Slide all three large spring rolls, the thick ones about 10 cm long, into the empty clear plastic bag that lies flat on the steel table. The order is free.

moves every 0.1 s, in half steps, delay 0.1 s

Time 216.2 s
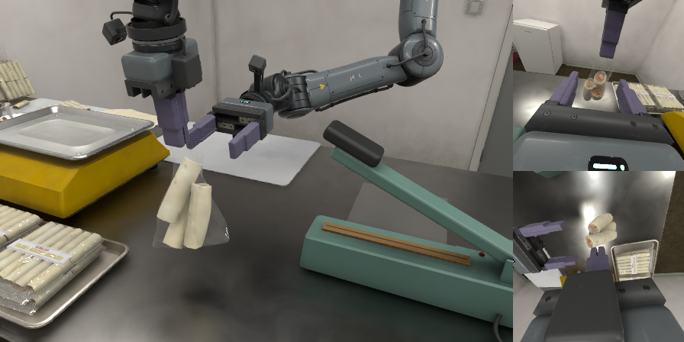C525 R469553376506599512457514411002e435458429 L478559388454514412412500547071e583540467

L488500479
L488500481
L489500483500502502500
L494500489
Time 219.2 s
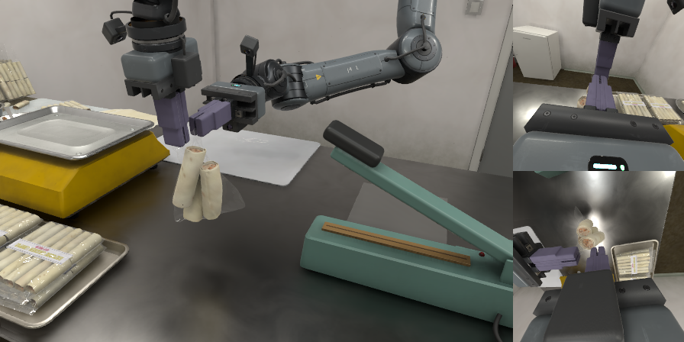C525 R469553376506599512457514411002e435458429 L475549383453510412412500547002e580537463

L500482502498500502500
L500488500
hold
hold
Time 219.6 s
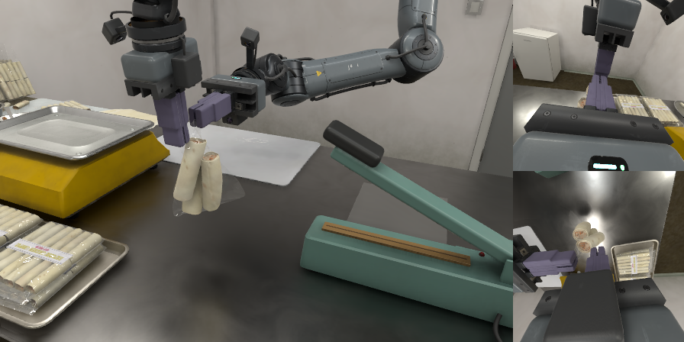C525 R469553376506599512457514411002e435458429 L475546383453509412412500547002e580537463

hold
R500514498 L500516500
R498528498 L498532500
R498534498 L498538500
R498532498500502500500 L498538500500500498500
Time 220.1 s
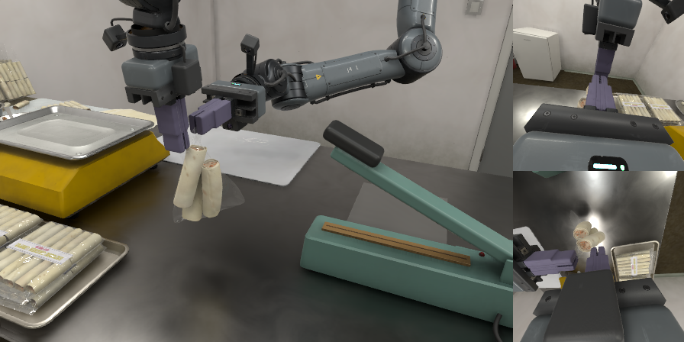C525 R469556375506599513457514411002e435460429 L475550383453509412412500547002e580537464

R499532496 L500538500
R497532495 L498536500502500500500
R497528495 L498536498
R495526495 L499534496
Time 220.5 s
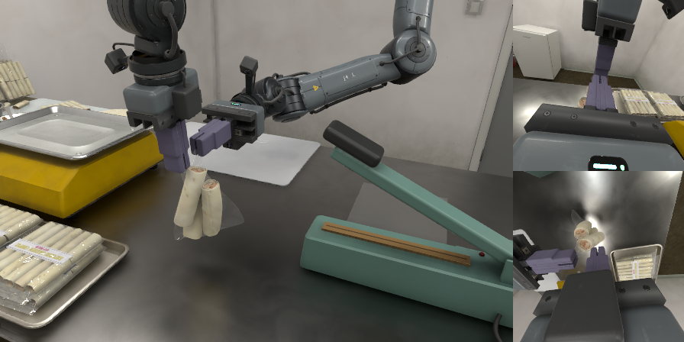C525 R469563375506599513456514411002e437464428 L474559382453510412412500547002e577538465

R495522495 L499532496
R495518493 L497528495
R494516491 L493522494
R492512490 L493518493500500498500
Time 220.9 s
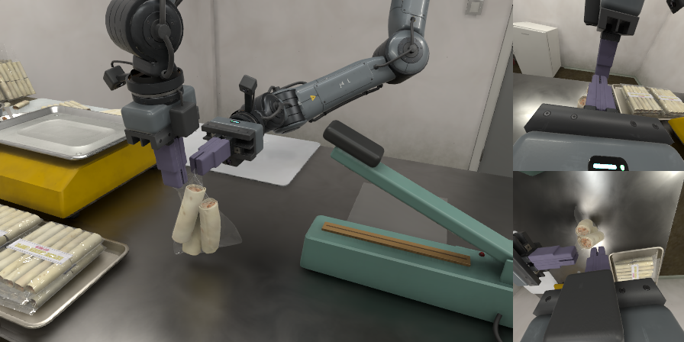C525 R468569374506599513456514411002e439468427 L474566381453510412412500547002e574538467

R492510490 L493516493
R494510491 L494514491
R494510491 L494514491
R492510490 L494512491
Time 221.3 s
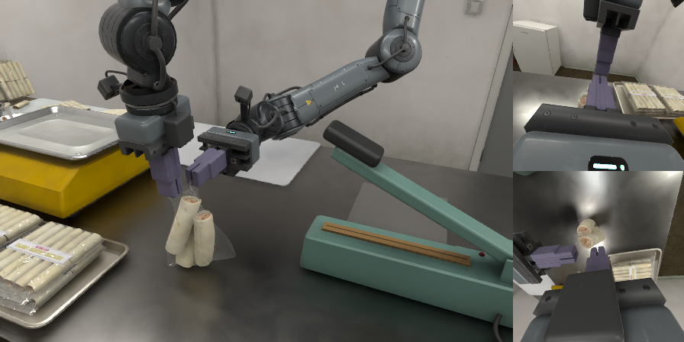C525 R466571371506599513456514411002e442470427 L472570380453511412412501547002e570538467

L495508495
R499500496
hold
hold
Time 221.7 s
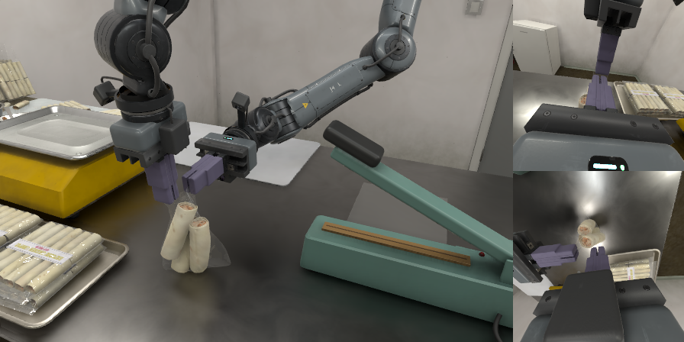C525 R465572370506599513456514411002e443471426 L471572378453511412412501547002e568537467

R500500500 L500500500
Le502492488
Le503486476
Le503484474
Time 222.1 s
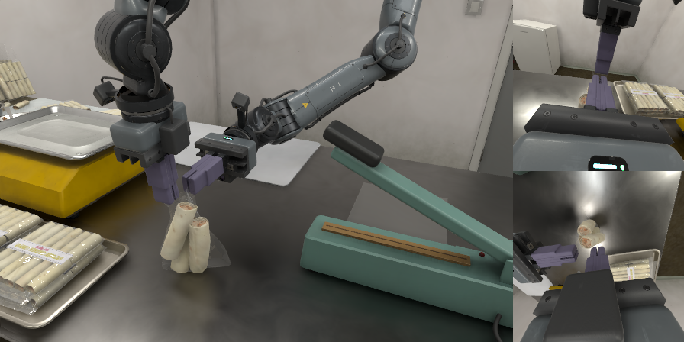C525 R465572370506599513456514411002e443471426 L471572379453511412412501547002e568536466

Le503484474
R496500497 L498500498e498484479
R491500492498500502500 L492500490502500500500
R488498489495500503500 L486498487
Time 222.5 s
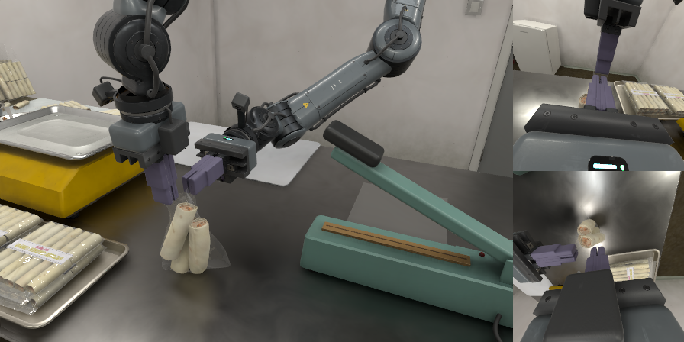C525 R465573369506599512456514411002e444471426 L471572378453511412412501547002e568533461

R484498489495500503500 L484498489502500498500
R486498487495500503500 L486498489
R486498487495500503500 L486498487
R486498487493500503500 L486498487502500500500
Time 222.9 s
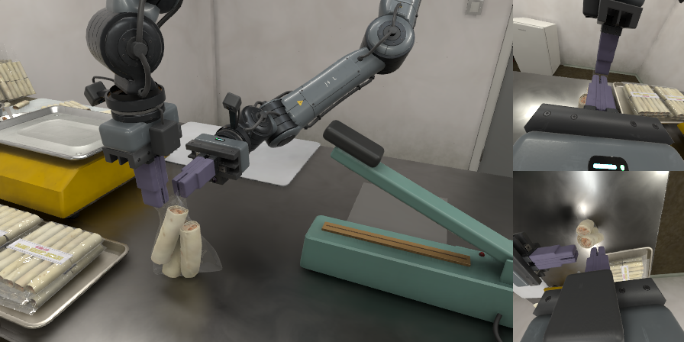C525 R462572367504600509456509411002e443471426 L468572375453512412412500547002e564531460

R484500487 L486498489
R486498487496500501500 L486498489502500498500
R486498487495500503500 L486498487
R488498489495500503500 L490498490
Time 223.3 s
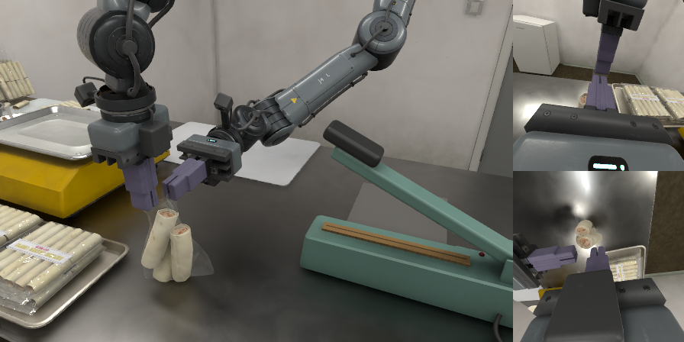C525 R458572364502600505456505410002e442471427 L465571373453514413412500547002e560529460

L495500495
hold
hold
hold
hold
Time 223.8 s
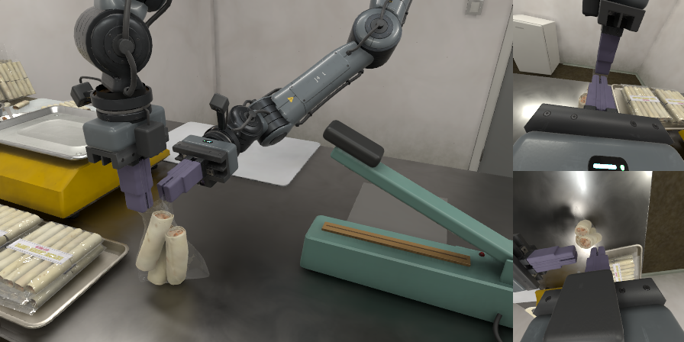C525 R457572363501600504456504410002e442471427 L463571372453514413412500547002e557528460

Le504488482
Le504480470
L500498498e504478472
Le501478474
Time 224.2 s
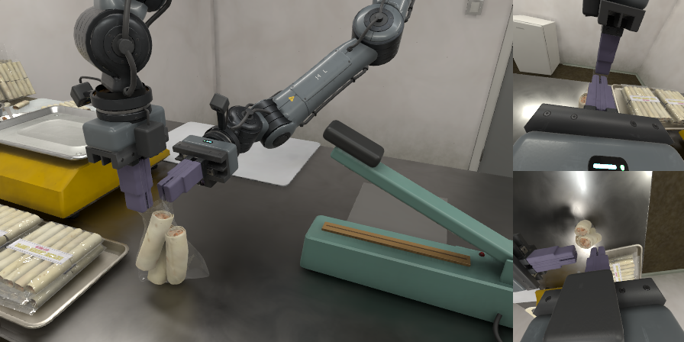C525 R457572363501600504456504410002e442471427 L464571372453514413412500547002e558526457

Le501476474
Le499474473
Le497472475
Le497470477
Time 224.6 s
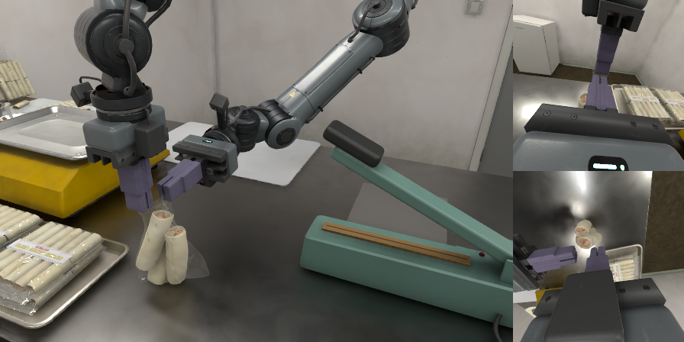C525 R457572363501600504456504410002e442471427 L463571372453514413412500547002e558520451

Le495470476
R500504498 L500504498
R499510496 L498512498e489494502
R495514495 L496514497e484498507
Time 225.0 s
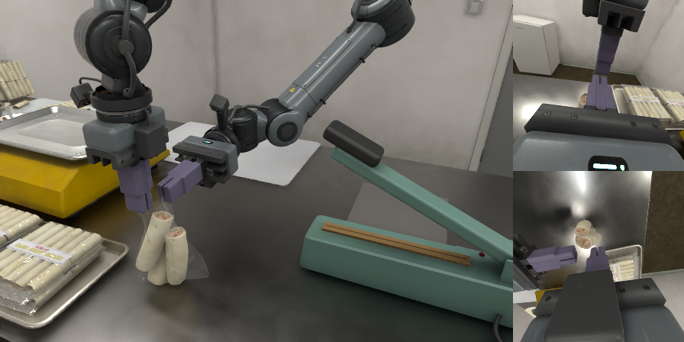C525 R457573363501600504456504410002e442471427 L464572371453514413412500547002e557515447

R490510490 L493510493
R486506487 L489508492
R485504485 L486504489
R490502488 L488502489
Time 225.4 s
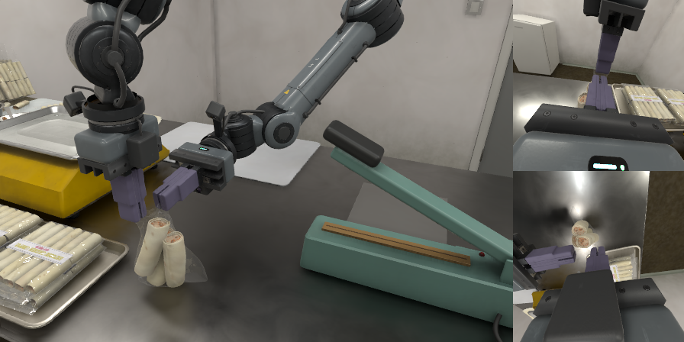C525 R455575361501600504456504410002e445474426 L462574370453514413412500547002e552516450

hold
R498500500
hold
hold
R502492500
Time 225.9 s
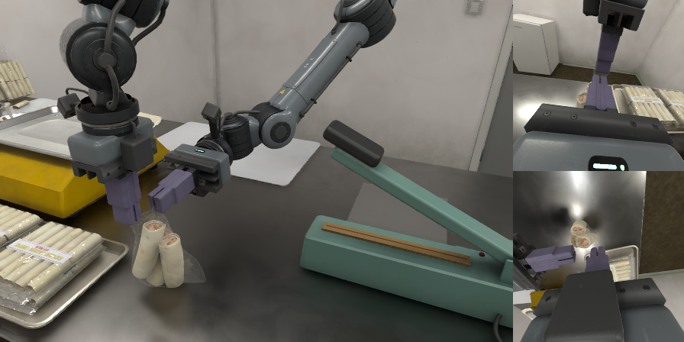C525 R454575360501600504456504410002e447475426 L460574369453514413412500547002e549516453

R504484503498502500500
R503478505
R503474505498500502500
R505474505
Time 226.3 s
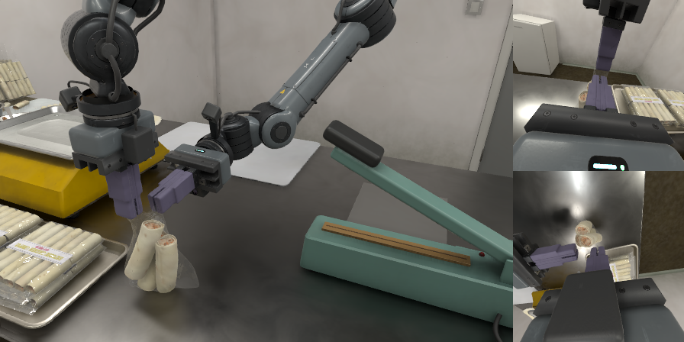C525 R454572360501600503456503410002e444472426 L460574369453514413412500547002e549516453

R507474506498500502500
R504474503
R504474503498500500500
R504478503
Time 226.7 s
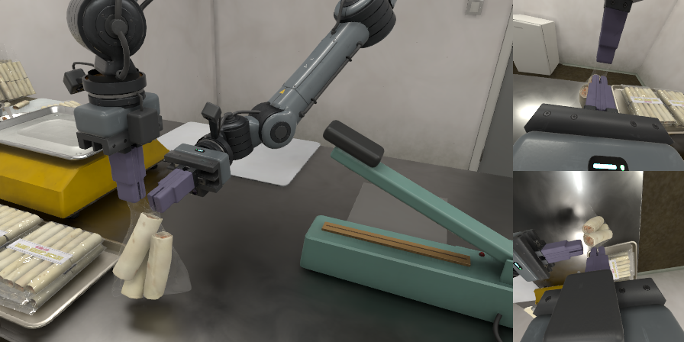C525 R455567362500600501456501410002e440468427 L460574369453514413412500547002e549516453

R500488500498500500500
R500496498
hold
hold
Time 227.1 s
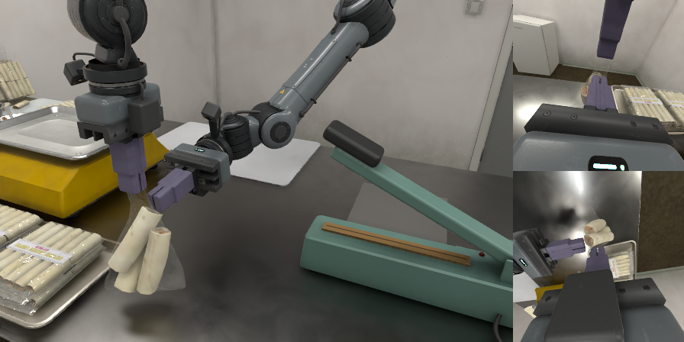C525 R456565362500600500456500410002e438466428 L460574369453513413412500547002e549516453

L500500500500500500500
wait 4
L500502500500500500540
L500502500500500500540
L500502500502500500540
